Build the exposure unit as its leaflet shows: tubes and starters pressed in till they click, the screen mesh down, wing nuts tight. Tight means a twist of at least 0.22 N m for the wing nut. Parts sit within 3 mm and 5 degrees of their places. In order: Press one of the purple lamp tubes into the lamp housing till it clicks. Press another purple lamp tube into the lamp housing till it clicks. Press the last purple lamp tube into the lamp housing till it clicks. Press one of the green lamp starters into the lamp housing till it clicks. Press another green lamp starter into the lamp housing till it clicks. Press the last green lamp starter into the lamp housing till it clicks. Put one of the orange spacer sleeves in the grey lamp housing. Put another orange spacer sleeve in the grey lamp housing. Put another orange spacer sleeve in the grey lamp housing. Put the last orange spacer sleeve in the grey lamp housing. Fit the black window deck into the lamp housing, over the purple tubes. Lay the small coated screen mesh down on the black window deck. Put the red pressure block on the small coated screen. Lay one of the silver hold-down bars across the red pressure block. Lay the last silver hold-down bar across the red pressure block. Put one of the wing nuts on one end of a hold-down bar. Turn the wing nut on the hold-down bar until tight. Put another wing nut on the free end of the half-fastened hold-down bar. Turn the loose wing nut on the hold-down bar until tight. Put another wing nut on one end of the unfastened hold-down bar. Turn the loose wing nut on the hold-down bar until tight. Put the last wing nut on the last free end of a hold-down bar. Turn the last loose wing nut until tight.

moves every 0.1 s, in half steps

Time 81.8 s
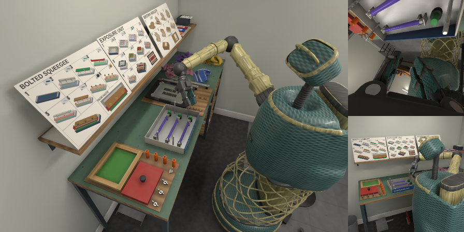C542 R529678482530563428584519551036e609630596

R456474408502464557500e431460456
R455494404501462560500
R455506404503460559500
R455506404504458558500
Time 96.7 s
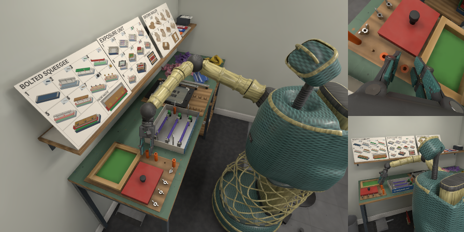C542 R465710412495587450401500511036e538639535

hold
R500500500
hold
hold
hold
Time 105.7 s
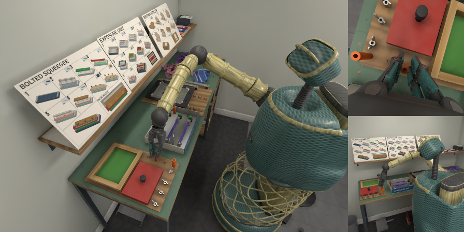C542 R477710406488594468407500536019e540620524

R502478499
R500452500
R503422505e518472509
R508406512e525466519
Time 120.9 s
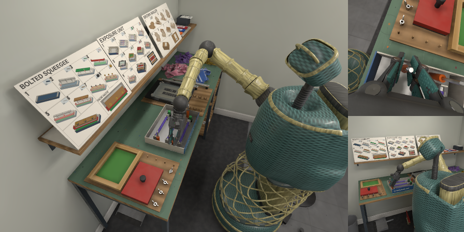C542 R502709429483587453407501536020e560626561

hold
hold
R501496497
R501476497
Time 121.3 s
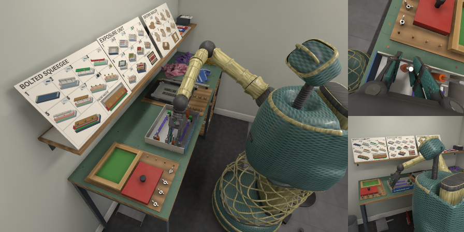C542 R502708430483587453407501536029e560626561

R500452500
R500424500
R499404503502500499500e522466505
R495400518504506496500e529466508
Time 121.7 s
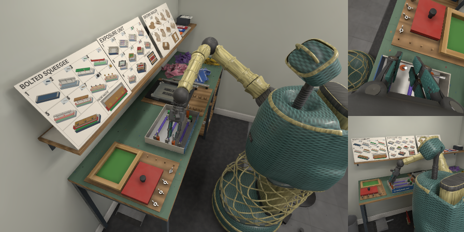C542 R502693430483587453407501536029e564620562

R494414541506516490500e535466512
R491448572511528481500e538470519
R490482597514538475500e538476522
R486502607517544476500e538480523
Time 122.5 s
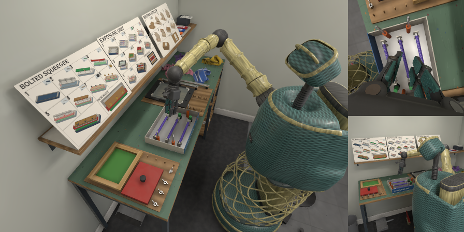C542 R498682469492597479441512580029e581610570

R488508611521548485500e525480505
R488506611525548488500e521480503
R488506611526548489500e518480500
R485506610525548492500e517482498
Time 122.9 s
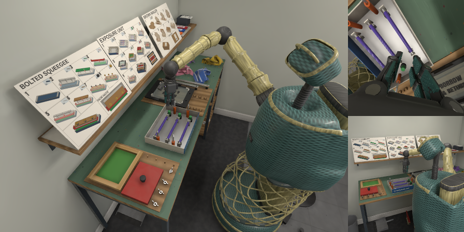C542 R496683493497600497474502597029e586606572

R487506609526548494500e514482497
R488506611527548496500e512482496
R487510609526548498500e509484496
R489526604527546500500e502492495
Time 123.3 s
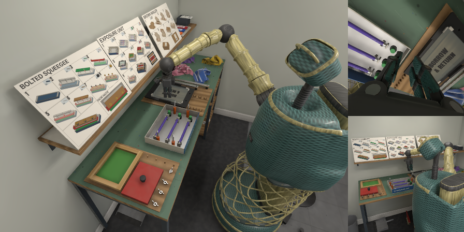C542 R493684517503599514510485598029e590603573

R490544597525540501500e495500494
R491558572519530502500e487508497
R496566547514520502500e482516500
R499558525510510502500
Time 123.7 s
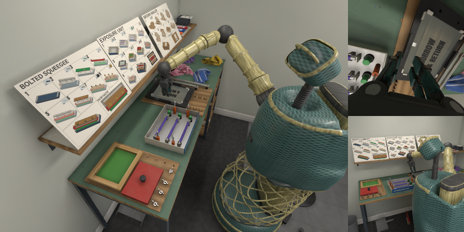C542 R492696533508596526533472590029e588605572

R498544510505504502500
R499528503
R500518500
R500512500
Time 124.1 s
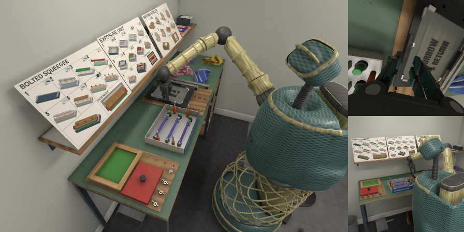C542 R491703535508596529535471589029e586607572

R502508499
R502504499
hold
hold
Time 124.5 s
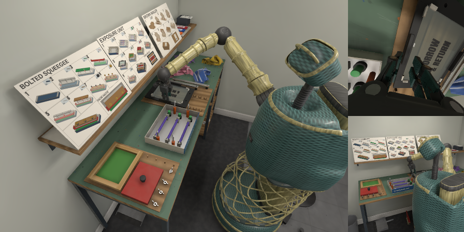C542 R491705535508596529535471589029e585607572

R503516501
R504534503498500501500e496518509
R504544507e495524512
R505546511e496520509
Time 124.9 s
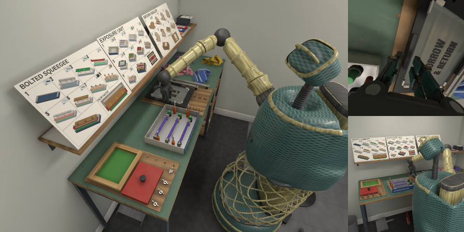C542 R492712536507596528535471589029e585610573

R507538510e495518507
R504528507e496514506
R503520505
R502516504
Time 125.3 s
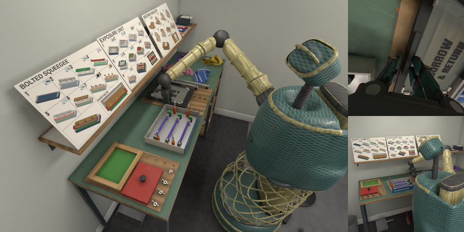C542 R493719538507596528535471589029e584613575

R501510502
R500506500
hold
R500502500500500500471
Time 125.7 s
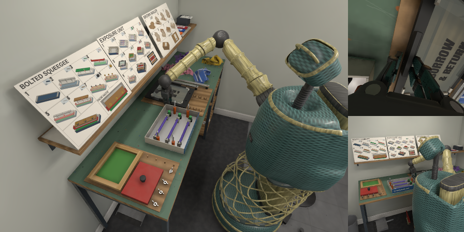C542 R493720538507596528535471589029e583613575

hold
hold
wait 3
R500502500
R500498500
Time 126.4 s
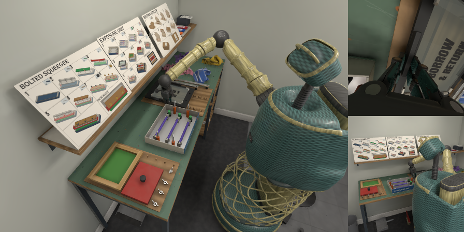C542 R493719538507596528535472589016e584613575

R502492499
R502482499
R504466498
R507452496e512482496
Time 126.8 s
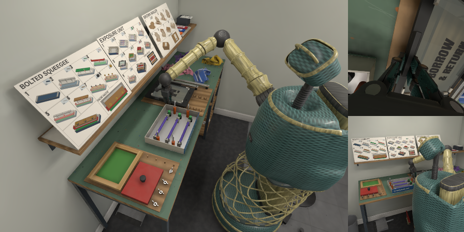C542 R493717538507596525535474590016e586612576

R512436492e516478496
R515428490506498499500e521472496
R520424486504494498500
R523422479504490498500
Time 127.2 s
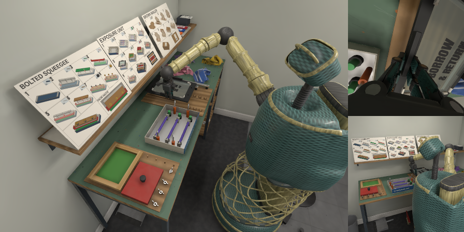C542 R497702536507596526533474591016e592608577

R525422474504488498500e528470497
R527428469501484497500
R530442465499478498500
R530452461501474497500
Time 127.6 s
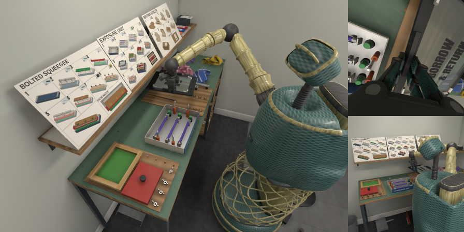C542 R502688530504597524521476595016e599603578

R529464454501472497500
R525474452501470497500e509492500
R526484454500468500500
R526490454500466500500
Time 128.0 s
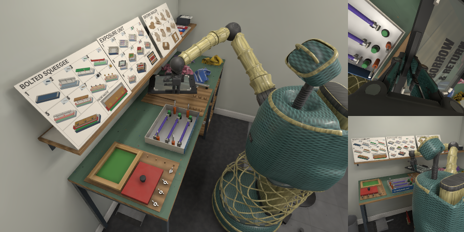C542 R508682520499598522496478598016e602602579

R525492452500466500500
R522492451502468499500
R523494453503468501500e498498496
R525494452501466502500
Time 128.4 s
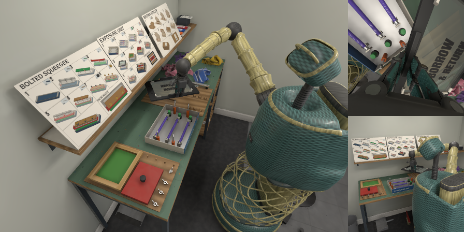C542 R514682510494598519470480593016e603602579

R526494454501466502500
R523492453504466503500
R523492453504466503500
R523492453504468503500e496494496
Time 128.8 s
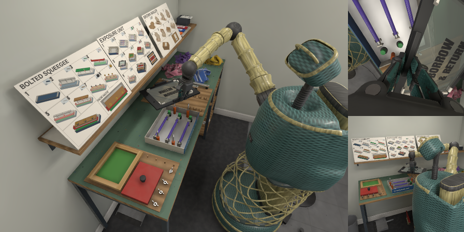C542 R519681499489598515445481581016e603601579

R526494454503468505500
R523494453503466505500
R523492453504468504500
R524492454505470506500
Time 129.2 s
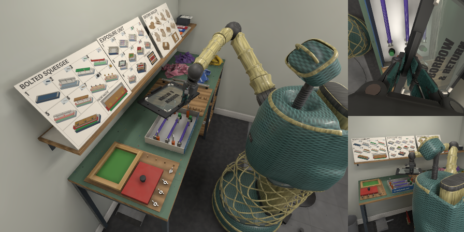C542 R524680489484598512425480563016e602600577

R522494458504470507500e494494492
R520496463503472505500
R515500468503478505500
R514502471504482507500
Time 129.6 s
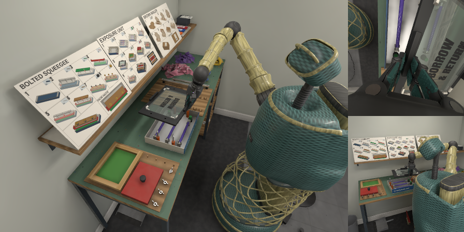C542 R528681481480597510414478545016e600599576

R513504476504484507500
R509506482503488505500
R505508488502492504500
R504508491502496504500
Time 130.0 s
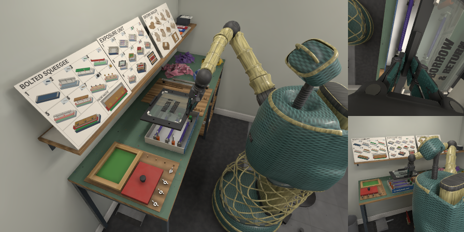C542 R530683477478597509410476536016e598598574

R504506494502498508500
R503506496
R502504499
R500502500e497508504
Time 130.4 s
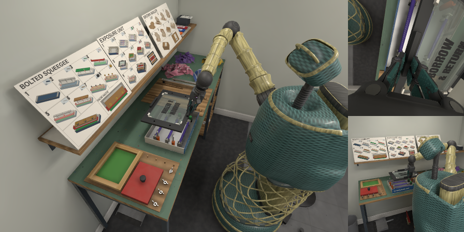C542 R531685476477597509410475535016e598598574

R499500498501498506500e499508503
hold
R502496499
hold
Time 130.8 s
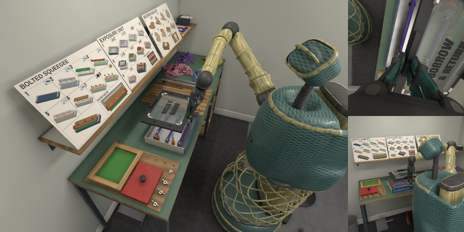C542 R531686476476597509410474534016e597600575

hold
hold
hold
R506498486
R513500471501502506500
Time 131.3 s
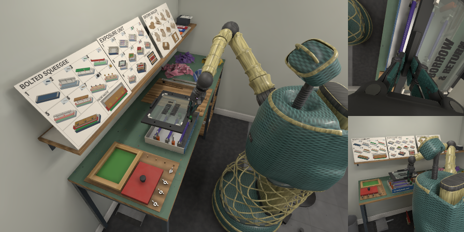C542 R532686474476597509410474534016e597599574

R514500466
R515498468
R515498472
R513498476
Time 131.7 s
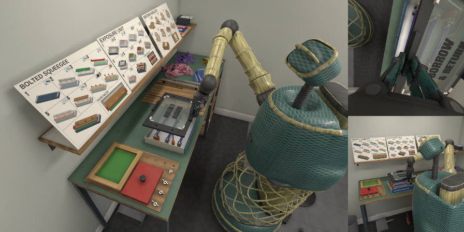C542 R535687468475596509410474535016e593595568

R510498479
R505498484
R504502491
R502508495
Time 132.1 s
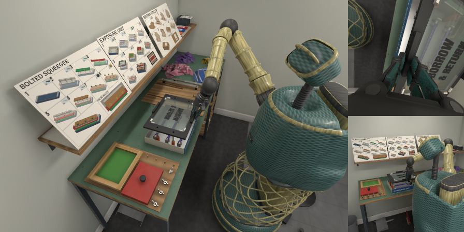C542 R536688465475596509410474535016e591593566

R501512497e490508498
R501512497e489510501
R502512499e493506499
R502510499e496500497
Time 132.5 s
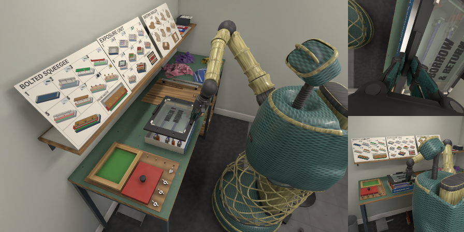C542 R536691465475596509410474535016e589595566

R502504499e500498496
Re501498497
hold
R500496500
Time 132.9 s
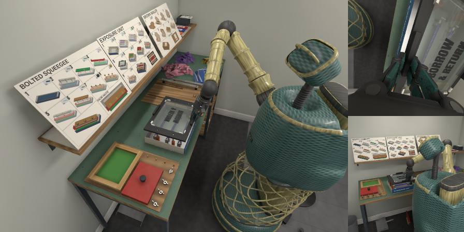C542 R536692465475596509410474535016e588596566

R500500500
R500510500
R502520499
R501528497
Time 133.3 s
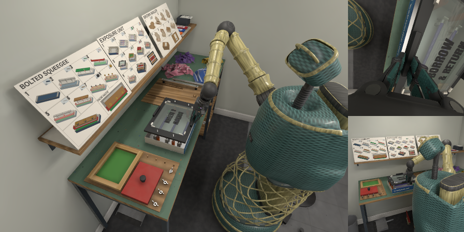C542 R536696465475596509410474535016e587596565

R499532498
R500532500
R502528499
R502520499
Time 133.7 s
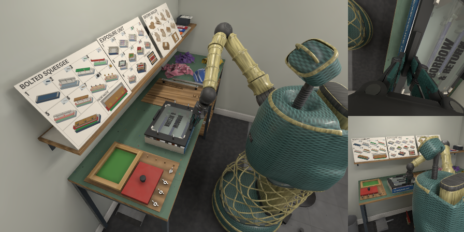C542 R536704465475596509410474535016e583598564

R502514499
hold
hold
hold
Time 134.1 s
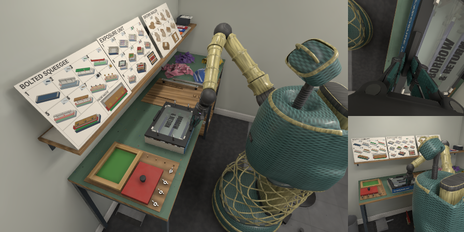C542 R536705465475596509410474535016e582598563

R500500500500500500510
hold
hold
hold
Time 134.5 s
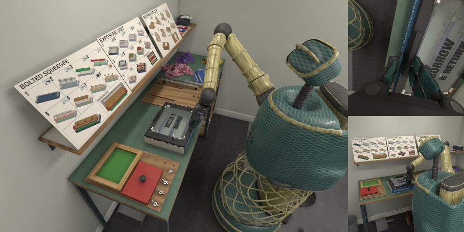C542 R536705465476597509410474535026e582599563

hold
hold
R501478497e512498505
R501454497e523488506
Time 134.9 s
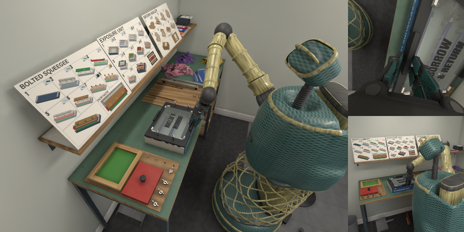C542 R536702465475596509410474535026e583598564

R494426492497506499500e530476503
R479412486497512499513e525468492
R451428473495524498500e497470472
R424456460490536498500e467478452
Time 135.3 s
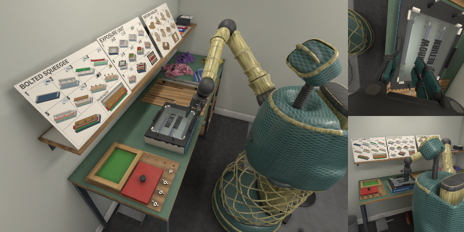C542 R531687461476597509414475544039e587592562

R408480454487544497500e448486441
R405494453487546497500e442492437
R405498453488546499500e442496433
R405498453488546499500e444498432
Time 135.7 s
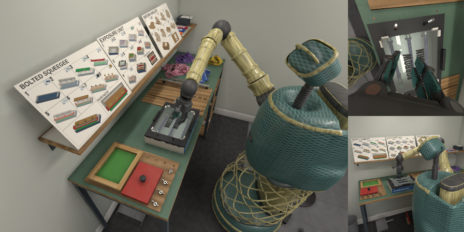C542 R508684450482598507437483576039e575590548

R405498453490544498500e444502432
R403500454490544498500e446506431
R403500452491546500500e447510430
R403498454491548500500e446512428
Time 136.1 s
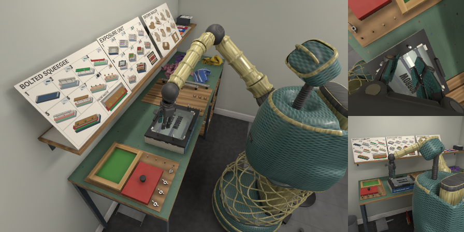C542 R487683440487599506467490594039e562591532

R405498453491546500500e450514427
R405500453492546497500e451518424
R403500454492546497500e450524422
R403502454493546499500e451528419
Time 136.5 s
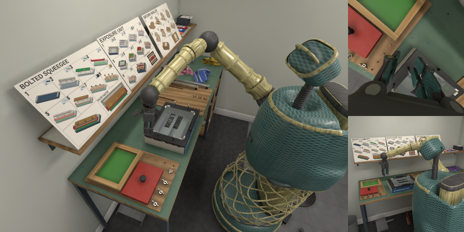C542 R466683430492600503501497600039e551596515

R408510454495546498500e452536417
R411524455495544498500e450544418
R424554464496536500500e453552432
R443578475497528499500e459556449
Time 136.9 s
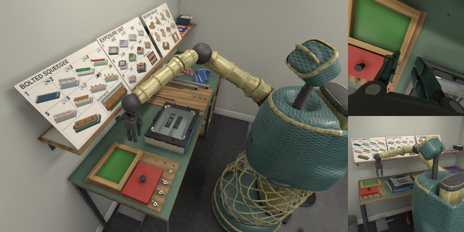C542 R448691421495600502531499595039e540605498

R468584485498516501500e470548470
R486576494499506503500e481534489
R499558498e488524499
R501540502
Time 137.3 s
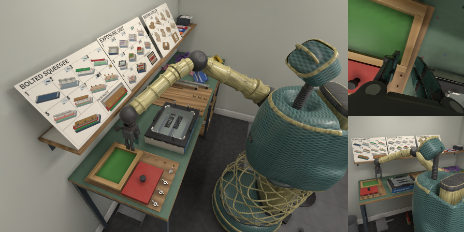C542 R445705419495600502536500593039e535614493

R501526502
R500518500
R500512500
R500508500
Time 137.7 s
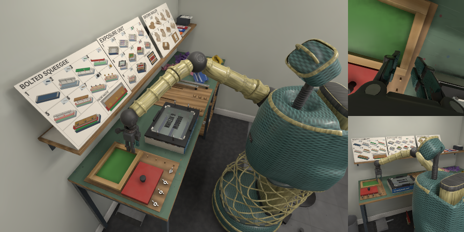C542 R445709419495600502536500593039e534616493

R500506500
hold
hold
hold
R501514502
